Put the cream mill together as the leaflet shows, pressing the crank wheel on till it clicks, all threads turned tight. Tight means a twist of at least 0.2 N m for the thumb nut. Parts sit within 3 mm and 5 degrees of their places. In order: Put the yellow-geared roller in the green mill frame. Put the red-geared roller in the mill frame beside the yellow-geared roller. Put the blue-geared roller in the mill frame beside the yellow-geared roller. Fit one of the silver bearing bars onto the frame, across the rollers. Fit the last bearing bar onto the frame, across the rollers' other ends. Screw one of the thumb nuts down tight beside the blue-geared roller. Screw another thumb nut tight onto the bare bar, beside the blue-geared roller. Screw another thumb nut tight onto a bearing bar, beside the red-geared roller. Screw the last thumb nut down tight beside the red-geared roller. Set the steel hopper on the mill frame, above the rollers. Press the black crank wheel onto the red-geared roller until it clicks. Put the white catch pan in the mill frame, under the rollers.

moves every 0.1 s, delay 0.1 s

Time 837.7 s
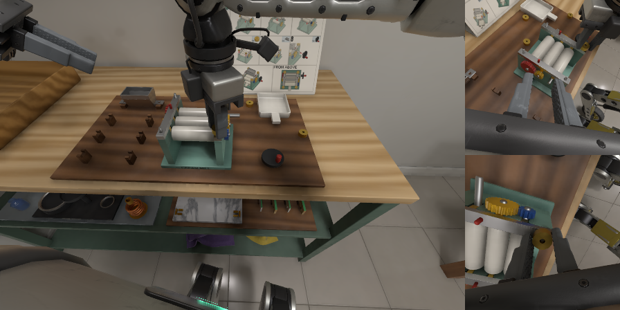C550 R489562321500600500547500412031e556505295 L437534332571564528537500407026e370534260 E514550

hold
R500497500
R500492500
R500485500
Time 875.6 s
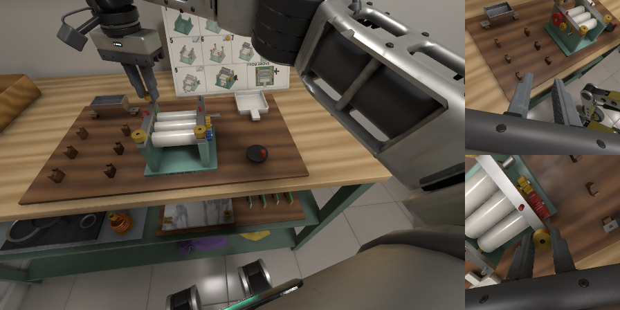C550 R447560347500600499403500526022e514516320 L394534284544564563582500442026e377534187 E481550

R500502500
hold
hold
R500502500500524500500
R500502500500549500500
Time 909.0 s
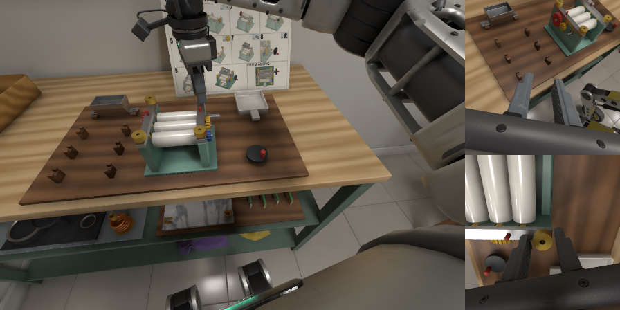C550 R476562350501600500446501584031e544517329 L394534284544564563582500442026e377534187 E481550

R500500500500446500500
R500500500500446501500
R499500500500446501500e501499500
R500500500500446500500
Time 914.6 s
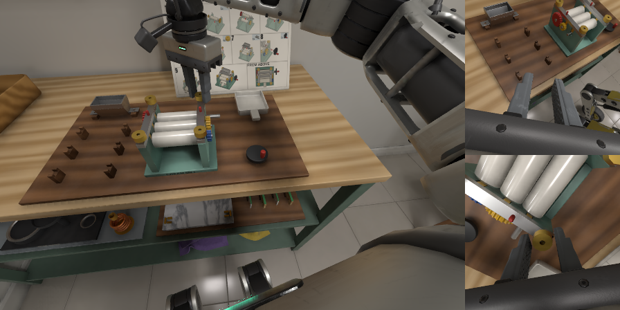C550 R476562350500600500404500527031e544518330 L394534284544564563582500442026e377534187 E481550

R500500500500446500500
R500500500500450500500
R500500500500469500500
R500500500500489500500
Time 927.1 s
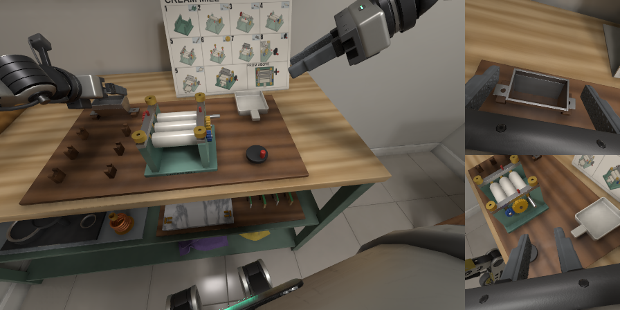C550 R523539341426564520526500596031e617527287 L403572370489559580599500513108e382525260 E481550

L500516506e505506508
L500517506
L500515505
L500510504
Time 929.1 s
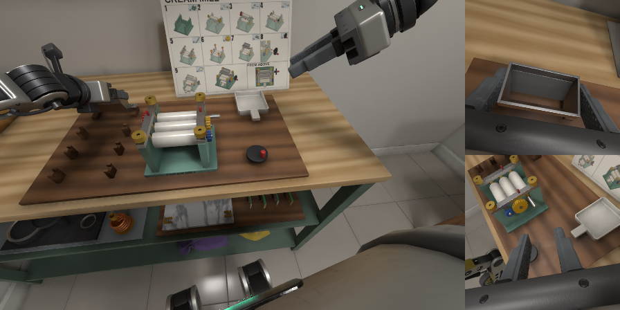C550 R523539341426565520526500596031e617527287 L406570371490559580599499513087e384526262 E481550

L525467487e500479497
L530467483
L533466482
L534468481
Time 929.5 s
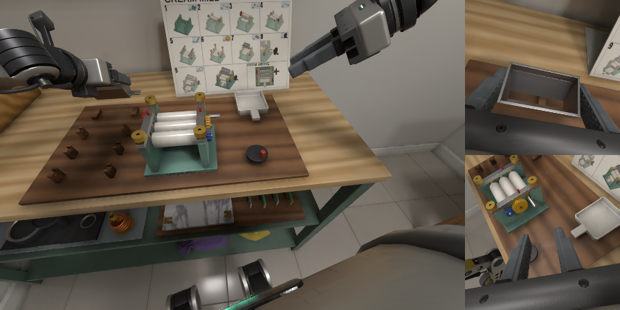C550 R523539341426564520526500596031e617527287 L417557365490559580599499513087e384517261 E481550

L536469481
L538474480
L540478478e511482507
L541485477e514484510
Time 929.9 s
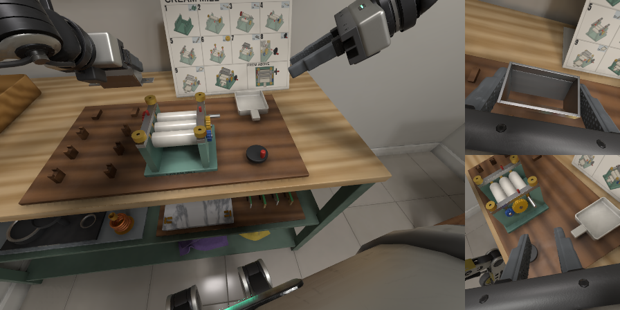C550 R523539341426564520526500596031e617527287 L437545355490559580599500513087e387510262 E481550

L543491476e516486512
L544498476
L543503477
L536509480
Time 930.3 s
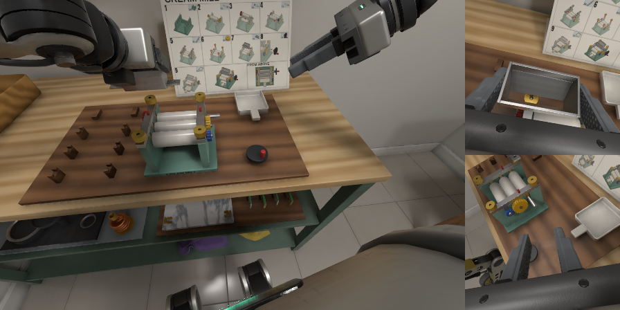C550 R523539341426565520526500596031e617527287 L456544344490559580599499513087e395505269 E481550

L528514485
L517514491
L508511496
L503506498
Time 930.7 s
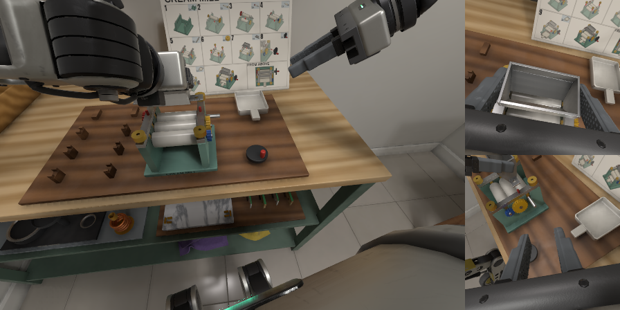C550 R523539341426565520526500596031e617527287 L462549341490559580599499513087e400507274 E481550

hold
hold
hold
L501504500
L501509500500500501500e504501503
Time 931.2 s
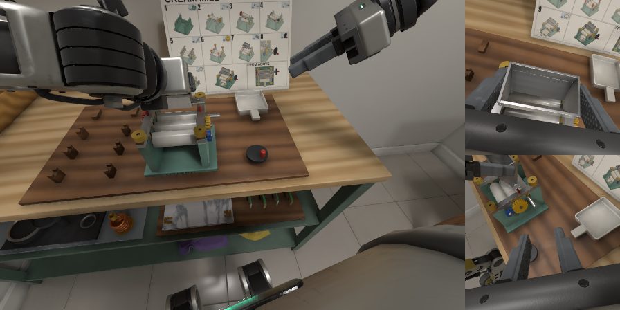C550 R523539341426564520526500596031e617527287 L462550341490559580599499513087e400507275 E481550

L501511500
L500510500
L500506500
L500502500
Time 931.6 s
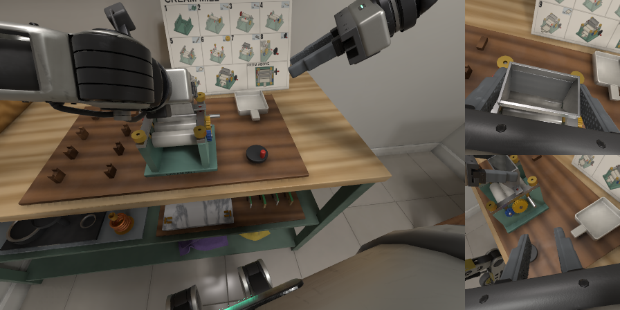C550 R523539341426564520526500596031e617527287 L463555341489559580599500513087e401509276 E481550

hold
hold
L500501500
L500503500
L500504500
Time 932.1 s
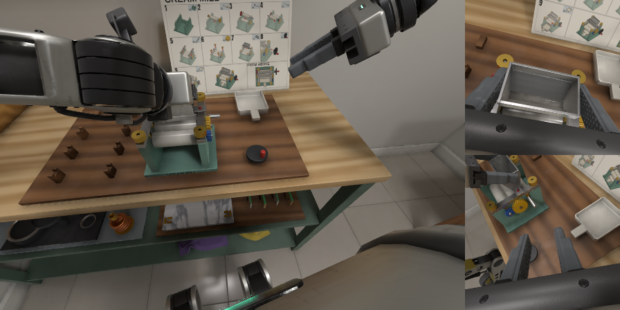C550 R523539341426564520526500596031e617527287 L463555341489559580599500513087e401509276 E481550

L500503500
L500502500
hold
hold
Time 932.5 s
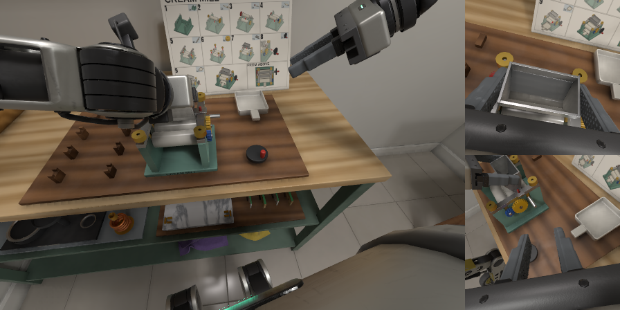C550 R523539341426564520526500596031e617527287 L463556341490559580599500513087e401510276 E481550

R498506497500498500540 L500501500499499501515
R496514494500495500540 L500500499
R493525489499492500534 L501496498500500501500
R490533485500488500500 L500489496
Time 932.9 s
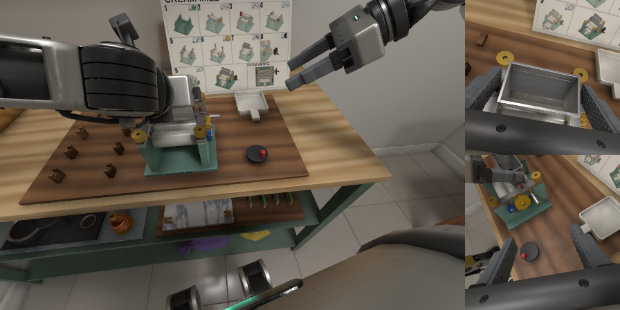C550 R522546338425565514519501598074e617528286 L463556340489559580599500513102e401509276 E481550

R489539483500486500500 L497480492500502500500
R488542482500485500500 L493474489500504500500
R488540482500486500500 L485476486499508500500e474487472
R490536484500487500500 L477480484499513500500
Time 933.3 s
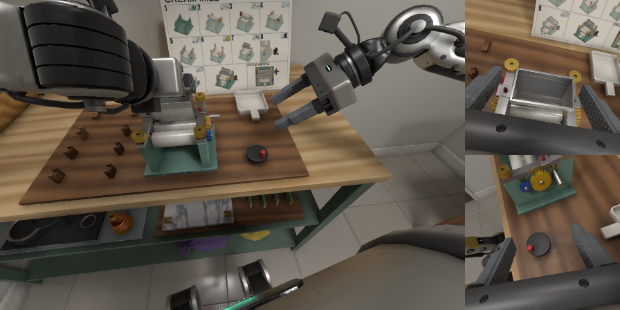C550 R517563330424564498498501600074e616529288 L459546336494560580600501507102e395505268 E481550

R493526488500490500500 L471488481499516500500
R495517493500494500500 L468495480498518500500
R498508496 L466499480498518500500
L466501480498518500500
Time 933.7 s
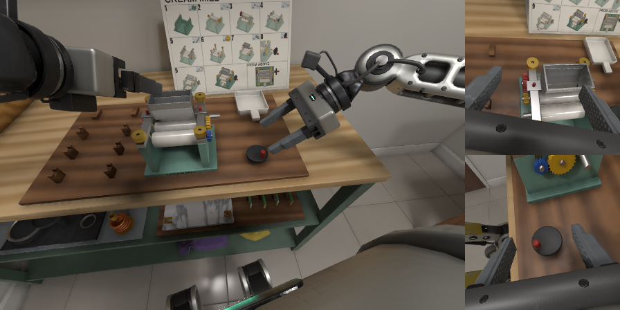C550 R514572327424564490487500599074e615531290 L446543327515561577598500480102e377510244 E481550

L466502480498519501500
L466502480499519501500
L467503480499518501500
L470503482498516501500
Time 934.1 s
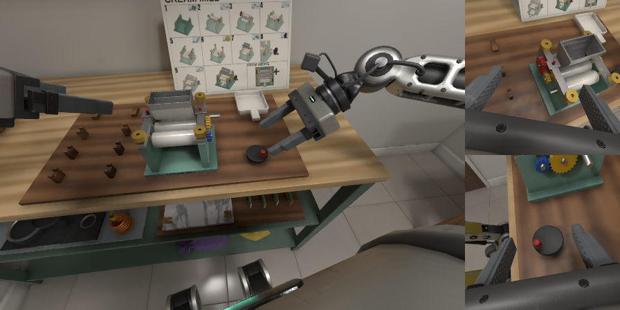C550 R514572326424564490487500599074e615531290 L429544317537563568587500452102e370520221 E481550

L478501487499512501500
L486501491500508501500
L493500495500505501500
hold
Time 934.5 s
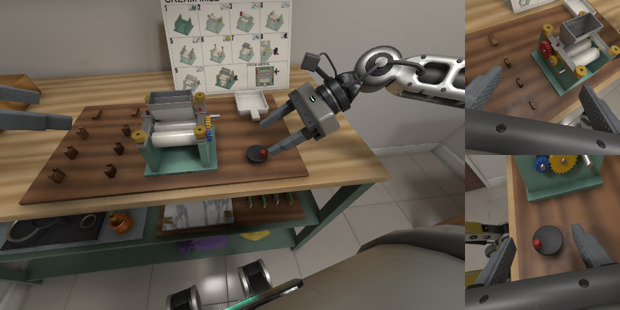C550 R514572327424564490487501599074e615531290 L424544313544564563582501442102e370523214 E481550

L500501500499500500500
hold
R499501500
R498506500
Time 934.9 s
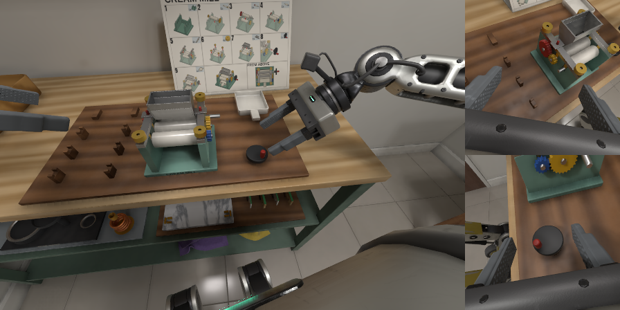C550 R514572327424564490487500599074e615531291 L424544313544564563582500442102e370523214 E481550

R497512500
R494519501
R492524500501499500500
R492524500e495502511
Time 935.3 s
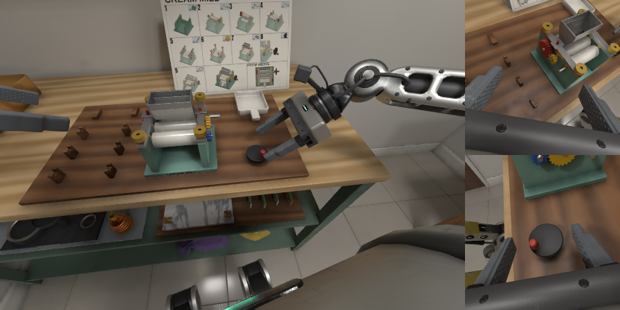C550 R512580326424564490486500599074e613533293 L424544313544564563582500442102e370523214 E481550

R493521500
R495513500
R498508500 L500500500
hold
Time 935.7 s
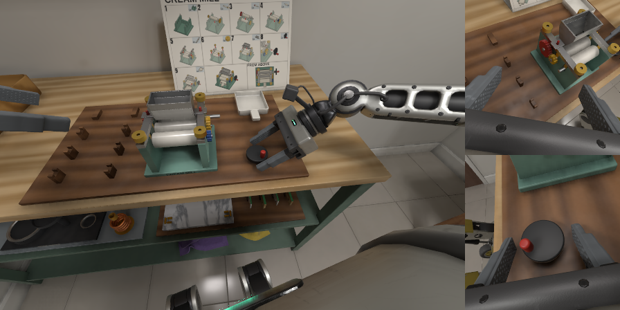C550 R510587327424565490486500599074e611533296 L424544313544564563582500442102e370523214 E481550

hold
R500500499500500500460
R500500499500500500460
R500500500500500500460
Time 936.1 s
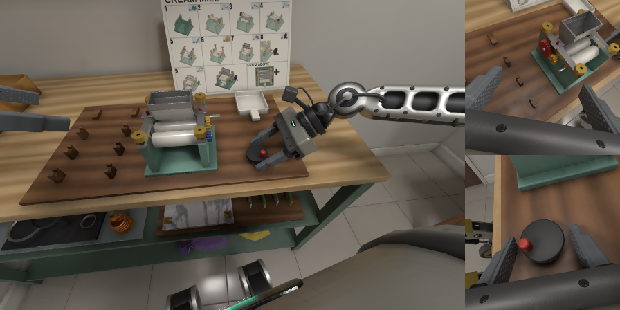C550 R510587326424565490486500599052e611534296 L424544313544564563582500442102e370523214 E481550

R500500500500500500490
R500500500500500500490
R500500500500500500490
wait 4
R500495500 L503505505500501500460
R500489500499501500500 L507511510500503500460
R499483502496504499500 L511519518500505500460
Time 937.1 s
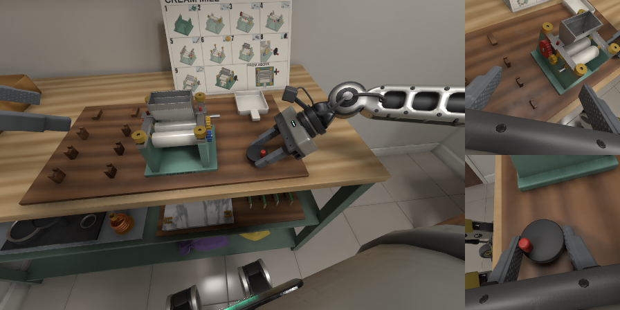C550 R510585326424565490487500599052e612533296 L425546315545564562581500441081e370523217 E481550

R498481503491507498500 L515526525500506500460e502498531
R496484505482513497500 L518532530500507500460e504500538
R495488507474519496500 L519533531500507500473e506503540
R494491508470523494500 L519532530500507500500
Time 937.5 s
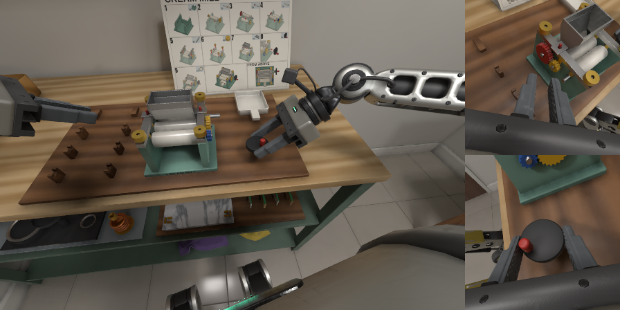C550 R508577328425566488507526596052e610532298 L433560328552565556574500433000e371523233 E481550

R493493508468525493500 L517528527500507500500
R493494508468526493500 L512521520500505500500
R493495508468527492500 L508514513500503500500
R493494508468527491500e490493513 L504507506e503503507
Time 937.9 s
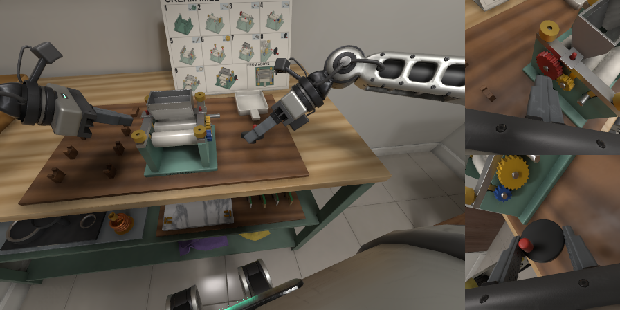C550 R505575331428567484540560569052e606531304 L438569337556565552568500427000e375527245 E481550

R493494508468527491500e490492513
R493494508468527491500e490493512 Le500499499
R493494509469528491500e489493511
R493493509469528490500
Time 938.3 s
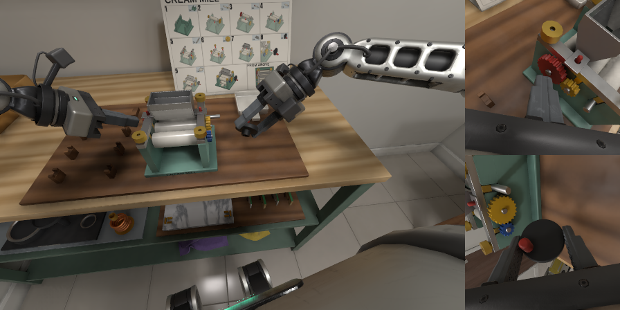C550 R502572335430569480568572512052e601528309 L439570338556565552568500427000e375527245 E481550

R493493508470528490500
R493494508470528489500
R493494509470528489500
R493494508470528489500
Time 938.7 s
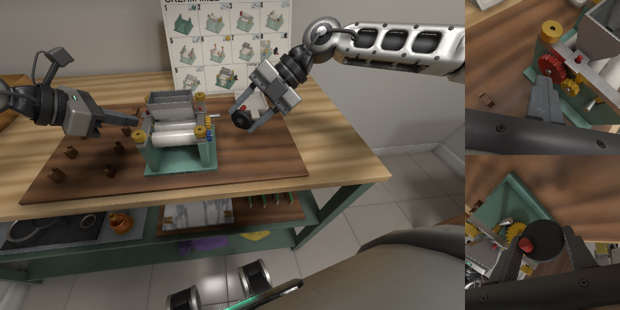C550 R499569339434571477569547445052e596524314 L439570338556565552568500427000e375527245 E481550

R494494508471529488500
R494495509471529487500e486486509
R493497508472528488500
R493503508475526489500
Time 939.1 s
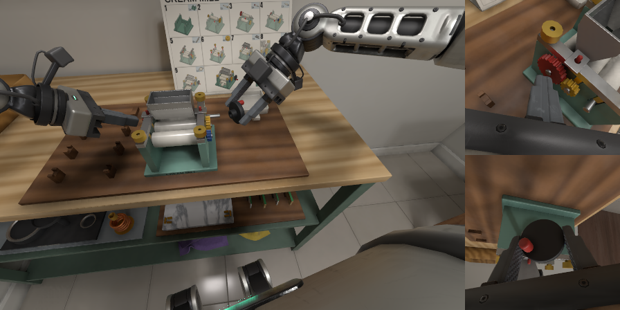C550 R496567343437573474541502409052e590519317 L439570338556565552568500427000e375527245 E481550

R495510507478523490500
R497513505484517492500
R498513503491510495500
R499508501496505498500
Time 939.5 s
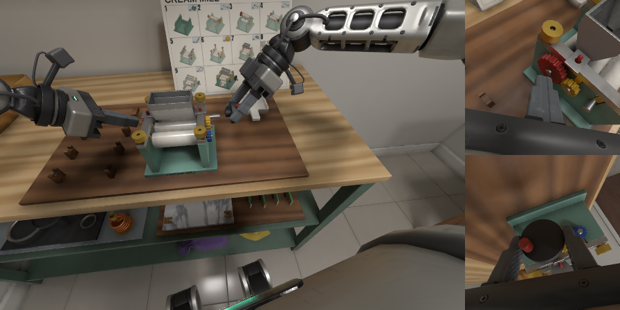C550 R494571345439574472516477404052e586519320 L439570338556565552568500427000e375527245 E481550

hold
hold
hold
R496499500500499500500
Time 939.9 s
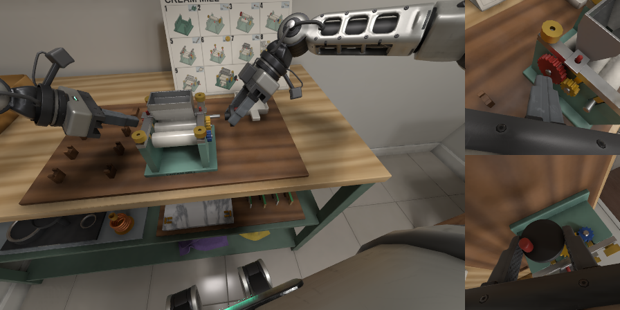C550 R494573345439574472513474404052e586519320 L439570338556565552568500427000e375527245 E481550

R491499499
R489499499
R490499499
R494500499
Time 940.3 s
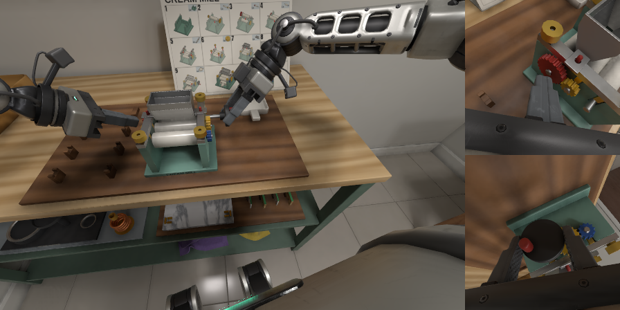C550 R489572345439574472513474404052e583519322 L439570338556565552568500427000e375527245 E481550

hold
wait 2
R499500500 L501500500
R498500500 L503500500
R497500500 L506499500
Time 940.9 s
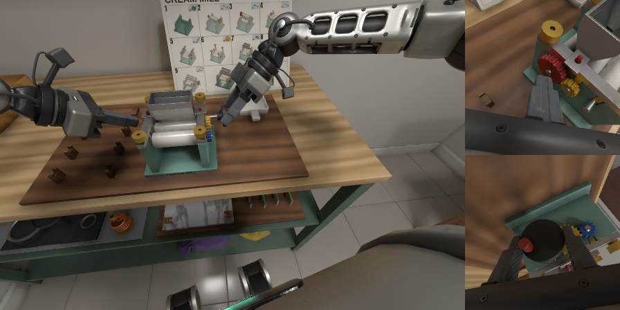C550 R489572345439574472513474404052e582519322 L439570338556565552568500427000e375527246 E481550

R496500500 L507499500
R495500499 L507500500501501500500
R494500499 L506500501
R492500499 L506500501
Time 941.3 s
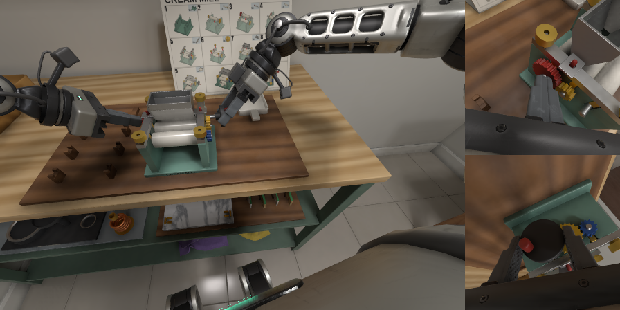C550 R488572345439574472513474404052e581519322 L441570338556564552568501427000e375526247 E481550

R490500498 L507500501
R488500498 L508500501
R487500498 L509500501
R486500498 L510500500
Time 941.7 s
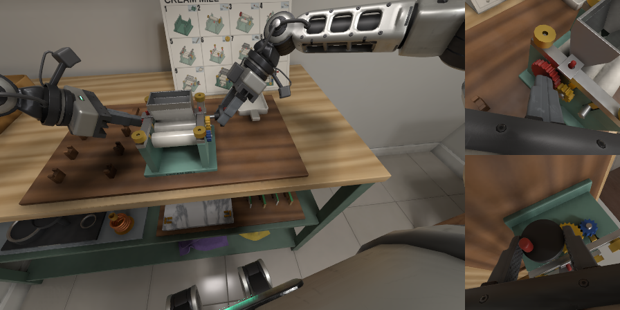C550 R487572345440575471513474404052e580518323 L441570338555565552568501427000e375526247 E481550

R485500497 L511500500
hold
L512500500500502498500
hold
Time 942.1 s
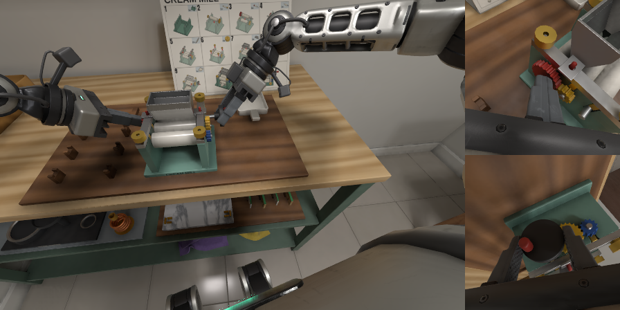C550 R487572345441575471513474404052e580518323 L441570338554565553569501428000e375526247 E481550

hold
R486500497 L510500500
R487500497 L508500500
R489500498 L504500499
R492500498 L500500499
R495500498 L497500498
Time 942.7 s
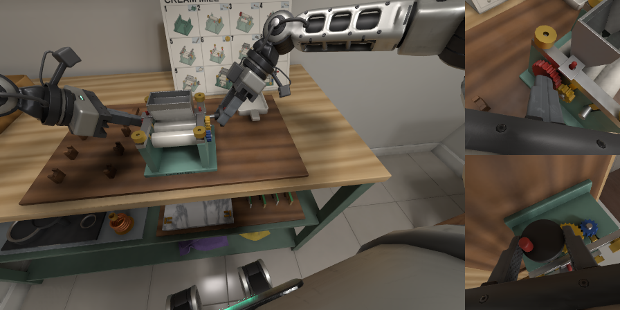C550 R487572345441575471513474404052e580518323 L441570338555565552568501427000e375526246 E481550

R498500499 L494500498
R500500499 L494500498
R503500500 L495500500
R504500500
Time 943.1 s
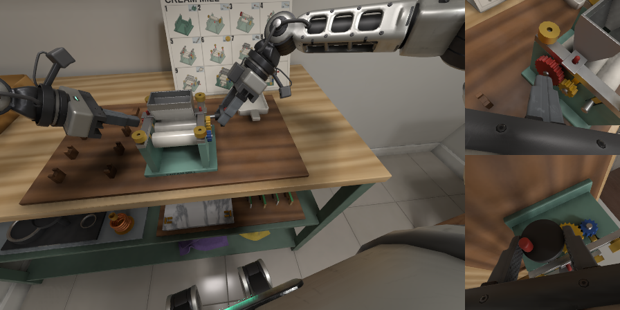C550 R488572345439574472513474404052e582519322 L439570337557564552567500426000e375527245 E481550

L499500500
R503500500 L500500500
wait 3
R503500500500499500500
hold
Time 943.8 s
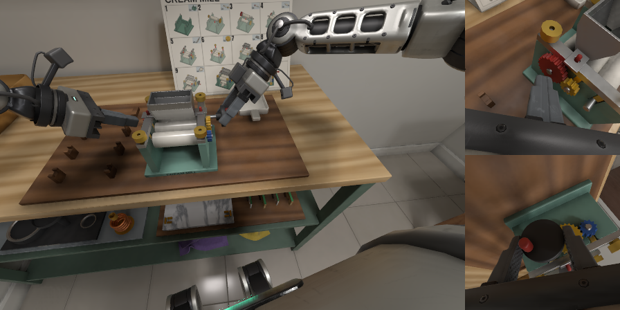C550 R488572345439574472513474404052e582519322 L439570337557564552567500426000e375527245 E481550

L501499500
hold
L501500500
hold
R503500500 L500500500
R501500500 L498496498
R500500500500499500516 L495491495
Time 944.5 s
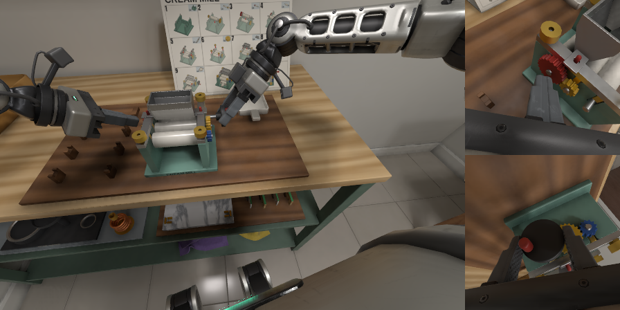C550 R488572345439574472513474404052e582519322 L439570337557564552567500426000e375527245 E481550

R499500500 L491485492
R500499500 L487479490
R503495501 L481474490501503499500
R507490503 L477472493502506498500
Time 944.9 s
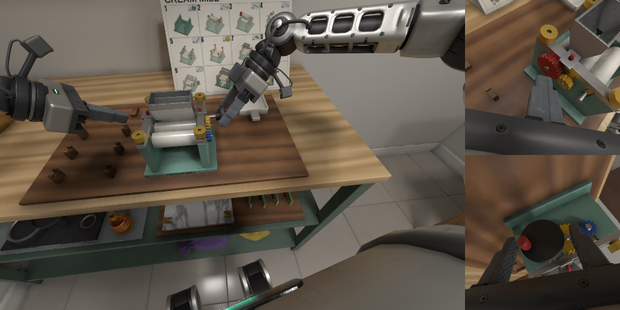C550 R488572345439574471514474404068e582518322 L434562334557564552567500426000e372525238 E481550

R511482506503500501500 L473473497502508497500
R514475508506498503500 L473474500502510496500
R513472509514495505500 L479479501502509496500
R511475509523492507478 L487487501502506497500
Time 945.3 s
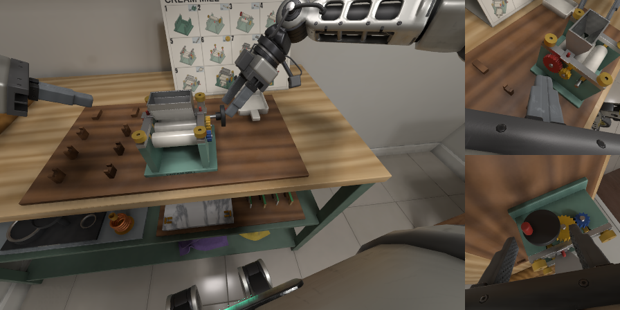C550 R493563348437574475517482403068e587516319 L422550332566559546557500418000e372526237 E481550

R509483509531490507500 L494494500
R508492511536489505500e520498484
R508499511539488502500 L500500501500500500500
R508504511540488497500
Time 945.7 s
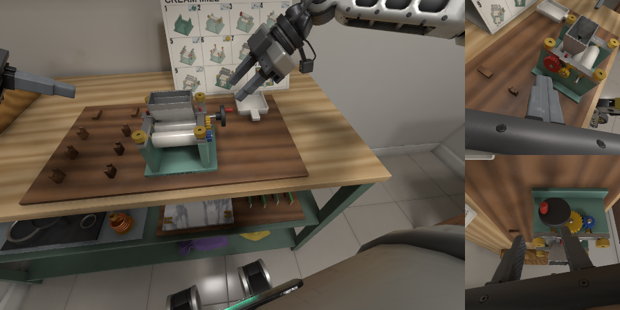C550 R497557352432574502532532411046e597516312 L420547332569557544554500416000e372526237 E481550

R509508511539488492500
R510511511538488487500
R511512511536489483500
R511514510534490479500
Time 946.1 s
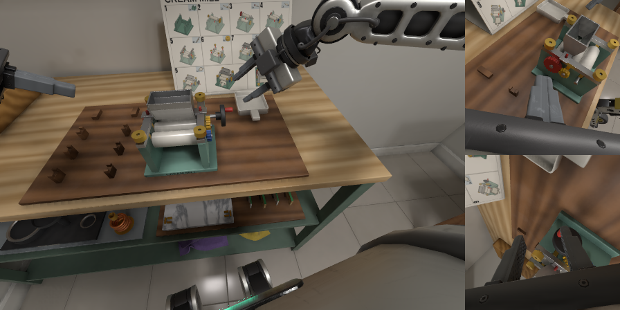C550 R501561357439572534553568450046e600516308 L420547332569557544554500416000e372526237 E481550

R512515510532490475500
R512514510529490472500e490494508
R513513510526491469500e483490512
R513513510523491467500e478491515
